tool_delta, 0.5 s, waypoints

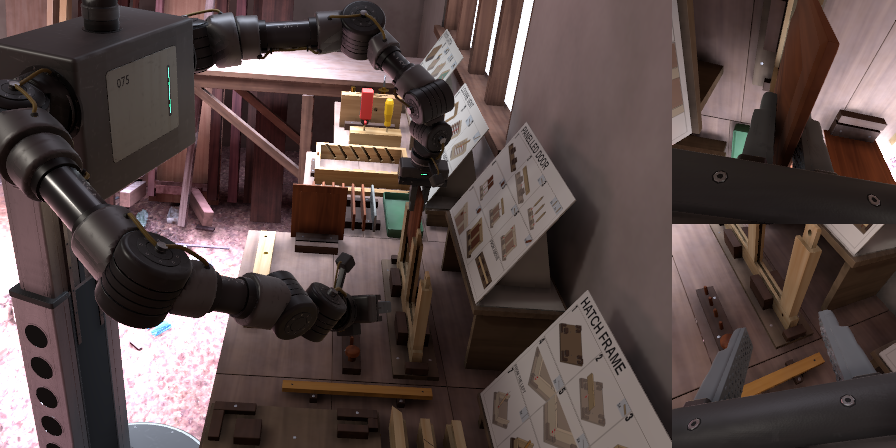R 119 766 1065, 49 46 74, 87 -37 -34, 56. L 249 757 1480, 0 99 17, -100 0 0, 14. Base. Camera 1015, 3 49 87, 100 -7 0

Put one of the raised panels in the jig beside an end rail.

R500500500 L513501577500500500486 B500500500
